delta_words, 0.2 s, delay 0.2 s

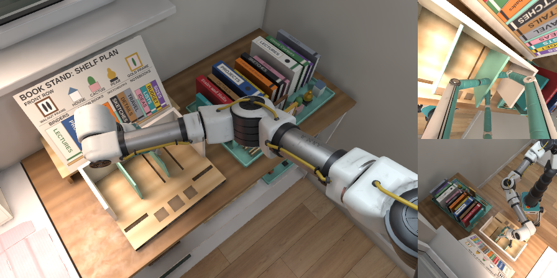R -194 857 481, 25 93 28, 73 -37 58, 26, tips 0 2 195, 24 15 199, -24 15 200. Base. Camera 1007, 0 85 52, 100 0 0

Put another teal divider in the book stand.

R right 1 up 1 near 1 tipnear 4 tipleft 4 close 2t500512495i496489497m503490498 B500500500
